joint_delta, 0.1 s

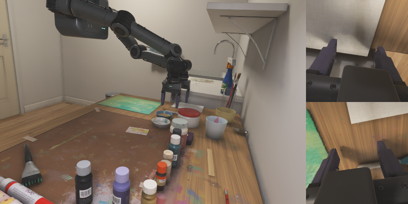R joints 80 -8 -127 31 -61 24 49, 611 -67 30, -1 0 -100, 100 -1 -1, 72. L joints 44 -10 -11 42 -5 -88 -71, 639 82 30, -1 0 -100, -100 1 1, 72. Torso joints 501. Base. Camera 835 -1044 332, -30 91 -29, 94 34 8

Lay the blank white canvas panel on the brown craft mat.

R489482488460500514489500 L507500500484501513500500
